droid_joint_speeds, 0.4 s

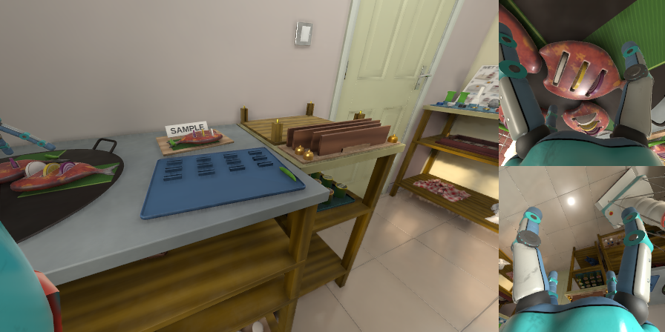R joints 66 98 -28 123 122 -110 -38, 301 -379 313, 0 0 -100, 0 100 0, 126, tips 0 -73 123, 72 0 123, 0 72 123, -72 0 123. L joints -50 57 55 93 -105 94 38, 65 728 45, 0 0 -100, 27 96 0, 126, tips 0 72 123, 96 0 108, 0 -71 123, -96 0 109. Torso joints 418. Base. Head 40 27. Camera 146 59 220, 68 57 -45, 64 -77 0

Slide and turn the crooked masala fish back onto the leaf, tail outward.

[0.00, 0.00, 0.00, 0.00, 0.00, 0.00, 0.00, 0.00, 0.000, 0.000, 0.000, 0.000, 0.000, 0.000, 0.000, 0.000, 0.000, 0.000, 0.000, 0.000, 0.06, -0.04, -0.14, -0.04, -0.07, -0.11, -0.02, 0.00, 0.000, 0.000, 0.000, 0.000, 0.000, 0.000, 0.000, 0.000, 0.000, 0.000, 0.000, 0.000, 0.000, 0.000, 0.000, 0.000, 0.00, 0.00]
